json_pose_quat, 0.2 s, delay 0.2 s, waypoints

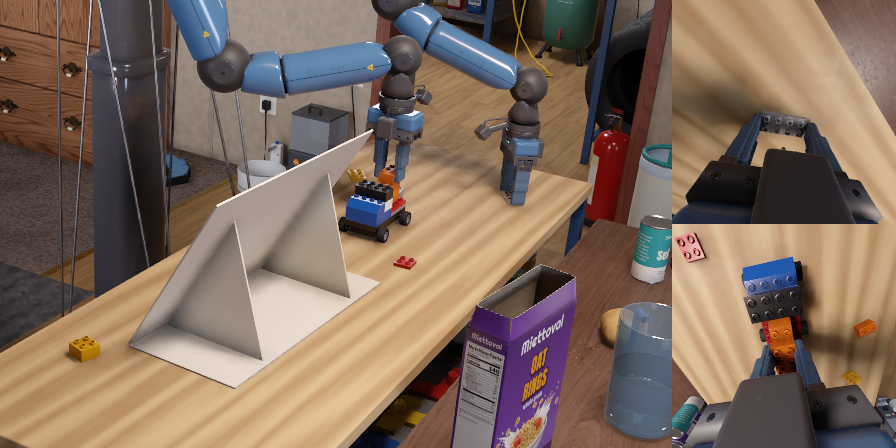R 473 24 960, 0 0 -100, -100 0 0, 31. L 635 284 879, -1 0 -100, 60 -80 0, 63. Base. Camera 1268 -1771 1687, -41 82 -39, 88 47 7
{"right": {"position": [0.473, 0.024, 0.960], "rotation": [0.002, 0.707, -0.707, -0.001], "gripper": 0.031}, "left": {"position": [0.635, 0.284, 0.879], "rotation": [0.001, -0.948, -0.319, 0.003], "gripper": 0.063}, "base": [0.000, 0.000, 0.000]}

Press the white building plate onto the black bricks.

{"right": {"position": [0.473, 0.024, 0.952], "rotation": [-0.002, 0.707, -0.707, 0.000], "gripper": 0.000}, "left": {"position": [0.634, 0.284, 0.878], "rotation": [0.001, -0.948, -0.318, -0.001], "gripper": 0.047}}
